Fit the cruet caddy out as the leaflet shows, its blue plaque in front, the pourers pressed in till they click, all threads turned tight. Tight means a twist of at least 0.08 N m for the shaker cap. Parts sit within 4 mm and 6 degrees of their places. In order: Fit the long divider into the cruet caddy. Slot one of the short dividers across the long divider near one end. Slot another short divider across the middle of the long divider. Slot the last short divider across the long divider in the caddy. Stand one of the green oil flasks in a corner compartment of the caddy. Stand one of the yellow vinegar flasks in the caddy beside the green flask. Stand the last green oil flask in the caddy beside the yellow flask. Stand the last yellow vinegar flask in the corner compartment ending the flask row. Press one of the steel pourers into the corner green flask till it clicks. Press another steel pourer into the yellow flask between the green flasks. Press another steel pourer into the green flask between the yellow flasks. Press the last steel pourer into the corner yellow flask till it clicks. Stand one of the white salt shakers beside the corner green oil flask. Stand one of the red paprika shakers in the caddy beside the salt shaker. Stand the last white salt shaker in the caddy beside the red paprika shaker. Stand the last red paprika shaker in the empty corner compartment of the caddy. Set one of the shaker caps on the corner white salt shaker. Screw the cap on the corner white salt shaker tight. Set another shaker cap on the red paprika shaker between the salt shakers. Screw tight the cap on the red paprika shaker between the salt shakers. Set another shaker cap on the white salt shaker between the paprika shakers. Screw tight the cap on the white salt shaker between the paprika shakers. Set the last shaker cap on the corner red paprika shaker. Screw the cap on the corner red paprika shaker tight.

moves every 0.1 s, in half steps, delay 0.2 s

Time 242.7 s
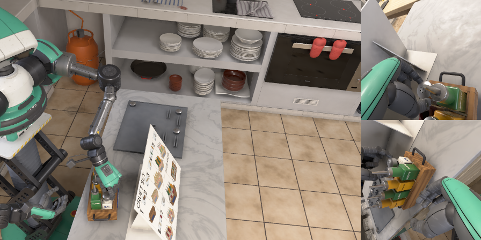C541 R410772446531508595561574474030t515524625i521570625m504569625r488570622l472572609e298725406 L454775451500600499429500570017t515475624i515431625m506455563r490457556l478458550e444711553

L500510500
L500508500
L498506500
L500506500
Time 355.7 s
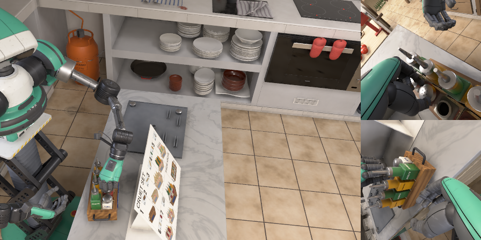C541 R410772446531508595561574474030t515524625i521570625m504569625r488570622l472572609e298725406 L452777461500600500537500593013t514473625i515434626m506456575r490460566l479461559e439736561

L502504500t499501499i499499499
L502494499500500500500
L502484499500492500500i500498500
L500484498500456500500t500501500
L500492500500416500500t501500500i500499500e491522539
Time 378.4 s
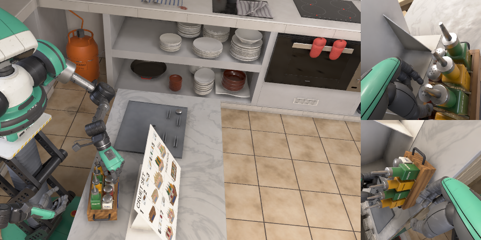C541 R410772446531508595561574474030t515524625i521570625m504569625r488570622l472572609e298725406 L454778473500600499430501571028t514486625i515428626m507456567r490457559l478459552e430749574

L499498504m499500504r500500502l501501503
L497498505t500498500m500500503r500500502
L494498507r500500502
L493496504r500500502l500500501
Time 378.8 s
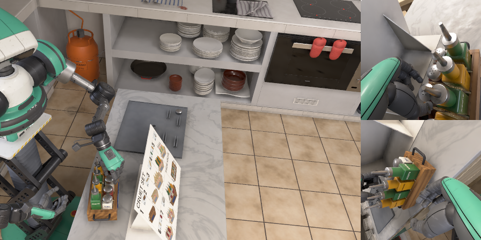C541 R410772446531508595561574474030t515524625i521570625m504569625r488570622l472572609e298725406 L453778473500600499430501571026t515482625i515425626m506456573r490458563l479462557e430749574

L492482498502500500500r500501501l500500501
L494472492502498500500t500496500i500504500r500502502l500499501
L496476491502490500500t500494500i500506500r500501501
L497490495502482500500i500506500
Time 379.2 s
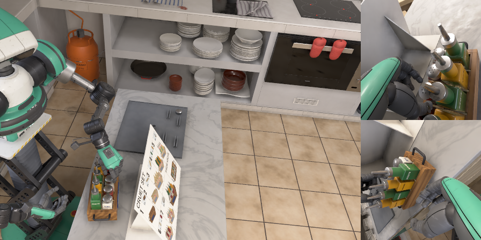C541 R410772446531508595561574474030t515524625i521570625m504569625r488570622l472572609e298725406 L452775473500600499430500571025t515481625i515425626m506456574r490459565l478462559e430749574

L500498500500484500500t500498499i500503499
Lt501492498i501508498m500500499r500500499
Lt500498500i500503500m499500500r500501500
Lt500495499i500506499m500500499r500500499l501500499
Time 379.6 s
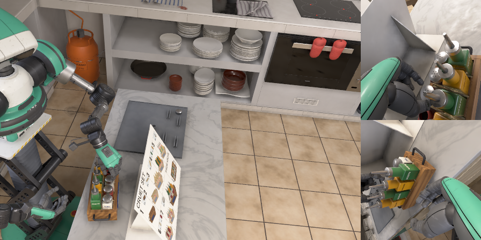C541 R410772446531508595561574474030t515524625i521570625m504569625r488570622l472572609e298725406 L452773472500600500423500564016t515475624i515432625m507456574r490460566l478461559e431749571

Lt499500501i499499501m500500501r500500501l501500501
Lt500496499i500503499m500501500r500499500l501500500
Lt500501501i500498501m500500501r500500501l500500501
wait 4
L498510500
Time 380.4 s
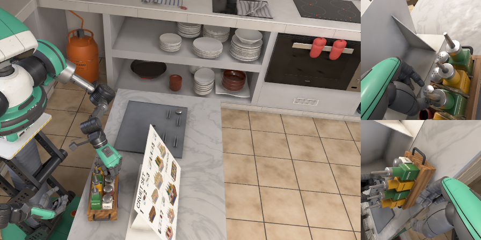C541 R410772446531508595561574474030t515524625i521570625m504569625r488570622l472572609e298725406 L452773473500600500423500564011t515472625i516435626m506456574r490460566l479461560e431749571

L498520500502508500500
L500520500502546500500
L500510500500590500500
L501508504500616500500
L501508502500622502500i499501500
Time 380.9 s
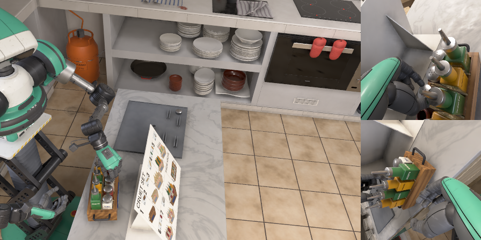C541 R410772446531508595561574474030t515524625i521570625m504569625r488570622l472572609e298725406 L451776472500600501431499572011t515472625i515434626m506456574r490460566l479461560e431749572

L504506501500622502500
L502506500499614504500t499499500
L502506500498576501500t498499499
L502506500498534501500t497499499
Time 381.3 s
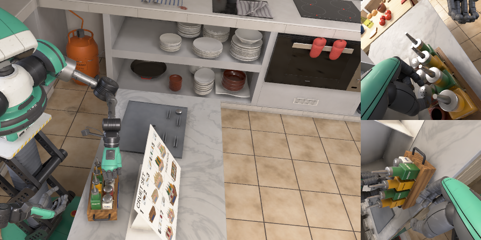C541 R410772446531508595561574474030t515524625i521570625m504569625r488570622l472572609e298725406 L451776473501600501504499600012t517472625i515434626m506456574r490460566l479461560e435742576

L502506500i500501499
hold
Lt497498500
Lt498499500
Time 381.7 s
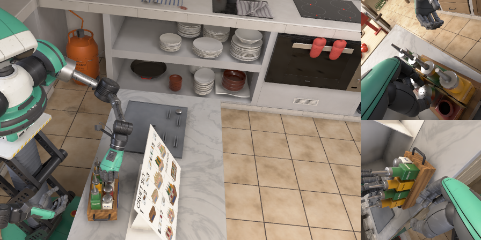C541 R410772446531508595561574474030t515524625i521570625m504569625r488570622l472572609e298725406 L451776472500600500537500593012t516472624i515434626m506456574r490460566l479461560e436741572

L502498500t499500500
L502488500t501500500i500500501
L502484500500474500500t501500500i500499500
L502488500500430500500t501500500
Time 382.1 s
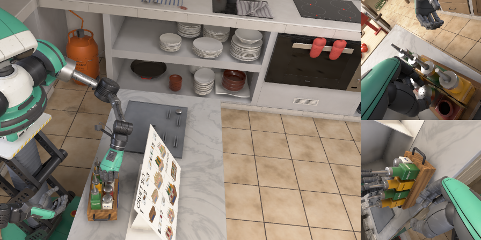C541 R410772446531508595561574474030t515524625i521570625m504569625r488570622l472572609e298725406 L451776472500600500537500593012t516473624i515434625m506456574r490460566l479461560e437741571

L500496502500394500500t499500500
L498498500500382498500t499501500i500499500
L498498500500380498500t499499500i500501500
L500498498499378498500t500494499i501506499m500500498r500500498l500500499
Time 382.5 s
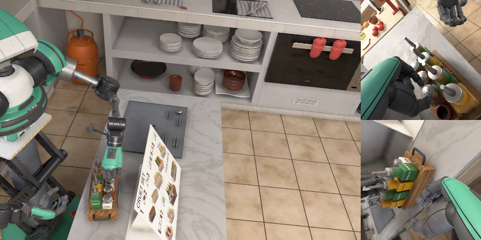C541 R410772446531508595561574474030t515524625i521570625m504569625r488570622l472572609e298725406 L452774473500600501498499600012t516473624i515434625m506456574r490460566l479461560e436741577

L500504498499402498500t500499500i500501500m499500500r500500499l501500500
L499516498500446498500t500494499i500505499m500500499r500500499l500500499
L500520500502508499500t499502501i499498501m500500501r500500501l500500501
L500514502502568499500
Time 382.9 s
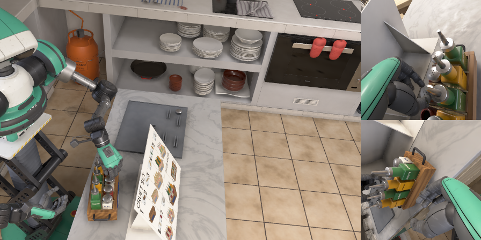C541 R410772446531508595561574474030t515524625i521570625m504569625r488570622l472572609e298725406 L452774473499600500428500570007t516469624i516437625m506456573r490460565l479461559e433747573

L501510504502606500500t500503501i500497501
L503508503500618502500t500503500
L504508501500618502500
L502508500500616502500t499502500
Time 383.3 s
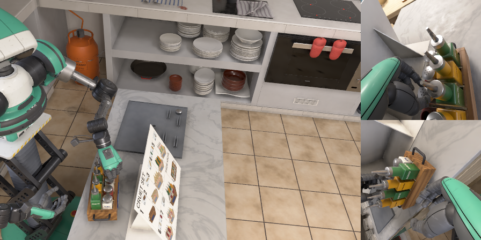C541 R410772446531508595562574474030t515524625i521570625m504569625r488570622l472572609e298725406 L451776472500600501454499589009t515470624i515435625m506456574r490460566l478461560e434745577

L502502500498600501500t498504500i499497500
L502490500498560501500t498504501i499496500
L502484500500508502500
L502486500500448500500t499500500i500499500
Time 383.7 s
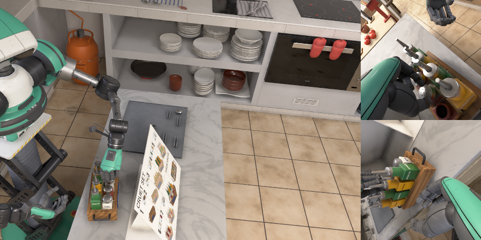C541 R410772446531508595561574474030t515524625i521570625m504569625r488570622l472572609e298725406 L451776472501600501527499596012t516473624i515434625m506456574r490460566l478461560e437739574

L500494502500406500500t500498500i500501500
L498498501498388500500
L498498500498384500500t501497500i500503500
L500498498500380498500t501494499i501505499m500500499r500500499l501500499
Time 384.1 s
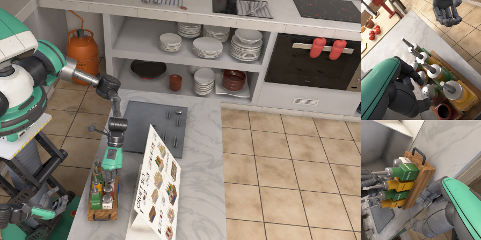C541 R410772446531508595561574474030t515524625i521570625m504569625r488570622l472572609e298725406 L452774473500600501504499600016t514475625i515432625m506456574r490460566l478461560e437739577

L499500496500388498500t500498500i500502500m499500500r500500499
L499510498500428498500m500500501r500499500
L498520500500482498500t500501500m500500501r500500501
L501518502502546499500
